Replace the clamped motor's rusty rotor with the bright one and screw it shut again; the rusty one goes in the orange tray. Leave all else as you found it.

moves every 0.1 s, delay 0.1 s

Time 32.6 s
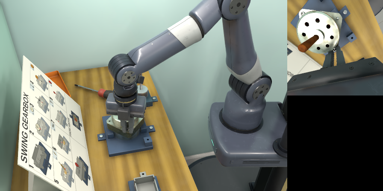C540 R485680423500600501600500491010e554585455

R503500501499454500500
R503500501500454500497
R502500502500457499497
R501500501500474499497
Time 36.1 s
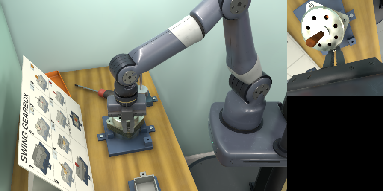C540 R485680423500600500599500516010e555584455

R502500502500459499504
R501500501500492500500
R499499500500527500500
R498499500500543500500
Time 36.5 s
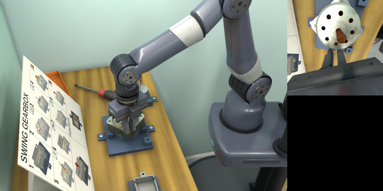C540 R486680423500600500581500558014e555584455

R498499500500546501500
R499500500500546501500
R499500501500540500493
R500499501500508500500
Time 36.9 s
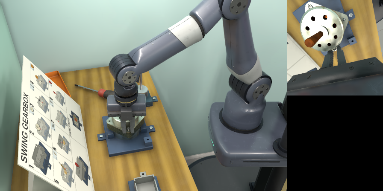C540 R485680423500600500600500496014e555585455

R502499501500473500500
R503499501500456500500
R503500501500454500500
R503499501499454500500
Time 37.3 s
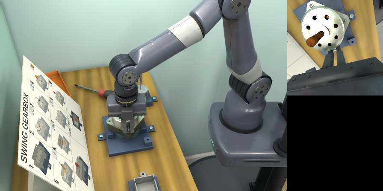C540 R485680423500600500599500517010e555584455

R502499502499460499504
R501500501500493500500
R499500500500527500500
R499499500500543500500
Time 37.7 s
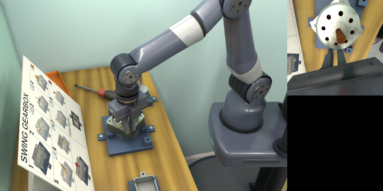C540 R486680423500600500581500558014e555584455

R498499500500547500500
R499499500500547500500
R499500501500541500492
R500500501500507500500
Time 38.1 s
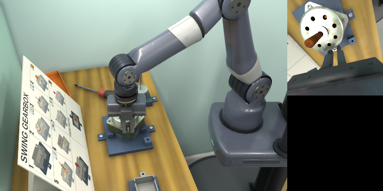C540 R485680423500600500600500495014e554585455

R502499501500473500500
R503499501500456500500
R503499501500453500500
R503499502500453500500
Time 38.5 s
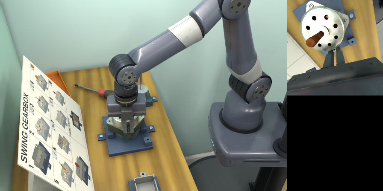C540 R485680423500600500599500516009e555584455

R502499502500459500510
R501500501500493500504
R499500500500527500500
R498499500500543500500
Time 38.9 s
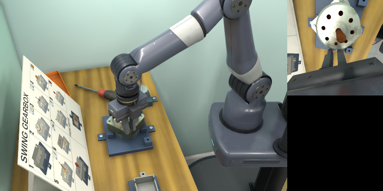C540 R486680423500600500581500558013e555584455

R498499500500546500500
R499499501500547500500
R499500501500540501493
R501500501500507501500
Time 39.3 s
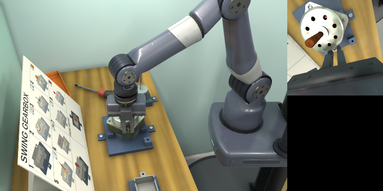C540 R485680423500600500600500495013e554585455

R502500500500474500500
R503500500500457499500
R503500501500454499497
R503500501499453500500
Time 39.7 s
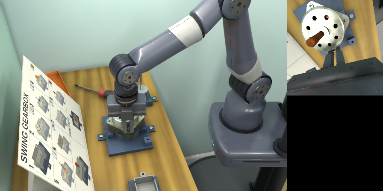C540 R485680423500600500599500516010e555584455

R502500501499460500510
R501500501500492500504
R499499500500527500500
R498499500500544500500
